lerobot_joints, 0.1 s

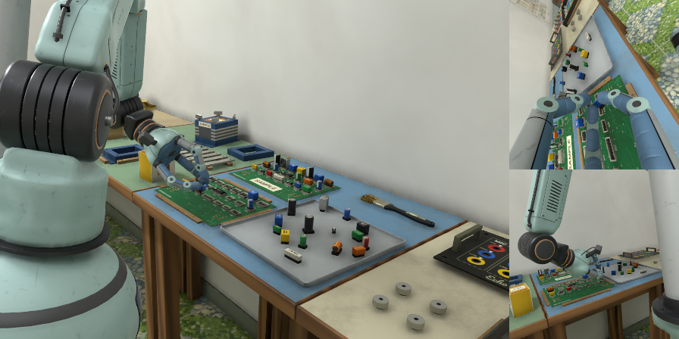R joints -64 41 118 -55 77 -10, 253 206 80, 45 -74 -49, -25 42 -87, 12, tips 0 -14 144, 13 6 146, -13 4 146. Torso joints 222. Base. Camera -108 -641 411, 48 82 -31, 87 -49 3
{"j1.pos": -64.4, "j2.pos": 40.8, "j3.pos": 117.8, "j4.pos": -54.8, "j5.pos": 77.4, "j6.pos": -9.6, "grip.pos": 8, "thumb_x.pos": 0.0, "thumb_y.pos": -13.9, "thumb_z.pos": 144.3, "index_x.pos": 13.5, "index_y.pos": 5.8, "index_z.pos": 145.6, "middle_x.pos": -12.7, "middle_y.pos": 4.3, "middle_z.pos": 145.6, "t1.pos": 222.0, "forward.pos": 0.0, "left.pos": 0.0, "turn_left.pos": 0.0}

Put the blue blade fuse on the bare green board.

{"j1.pos": -66.1, "j2.pos": 49.0, "j3.pos": 113.3, "j4.pos": -57.0, "j5.pos": 86.1, "j6.pos": -6.7, "grip.pos": 0, "thumb_x.pos": 0.0, "thumb_y.pos": -14.6, "thumb_z.pos": 144.6, "index_x.pos": 7.3, "index_y.pos": 4.8, "index_z.pos": 143.2, "middle_x.pos": -7.5, "middle_y.pos": 4.6, "middle_z.pos": 143.0, "t1.pos": 222.0, "forward.pos": 0.0, "left.pos": 0.0, "turn_left.pos": 0.0}
